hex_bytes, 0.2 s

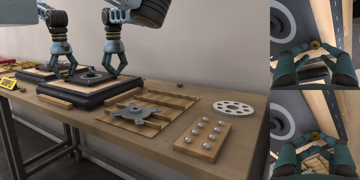R -88 170 817, 0 100 0, 90 0 43, 18, tips 17 -17 130, 19 17 131, -19 5 126, -19 -5 126. L -309 170 819, 0 100 -1, -82 0 -57, 34, tips 19 25 131, 19 -25 131, -19 -24 131, -19 24 131. Base. Camera 255, -1 30 95, 100 3 0

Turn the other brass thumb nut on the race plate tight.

8087E58008047FD95BFFF8008008008008017EF8008008008008008007F87FE802800800800B2B800800800800800800800800800800800800800801803
